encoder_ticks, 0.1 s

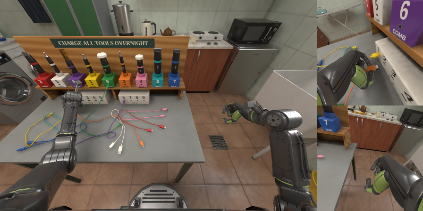R joints 4 36 20 121 50 -84 32, 447 -337 114, 17 42 -89, 96 -28 5, 17, tips 17 25 107, 17 69 107, 6 44 74, -10 40 66, -21 39 60. L joints 36 27 2 68 -13 -76 85, 600 541 32, 44 3 -90, 0 -100 -3, 6, tips 18 -32 107, 20 -60 109, 7 -46 62, -10 -43 55, -22 -42 51. Torso joints 386. Base. Head 0 46. Camera 102 0 556, 70 0 -72, 0 -100 0
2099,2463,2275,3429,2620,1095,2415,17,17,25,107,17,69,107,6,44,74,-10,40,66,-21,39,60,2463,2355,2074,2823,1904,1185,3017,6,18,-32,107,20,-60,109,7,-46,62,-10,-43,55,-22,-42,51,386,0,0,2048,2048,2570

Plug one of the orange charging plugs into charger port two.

2098,2463,2276,3429,2620,1095,2415,17,17,25,107,17,69,107,6,44,74,-10,40,66,-22,40,59,2520,2343,2055,2744,1884,1204,3024,0,19,-42,101,21,-47,101,7,-46,62,-11,-44,56,-21,-43,50,386,0,0,2048,2047,2569
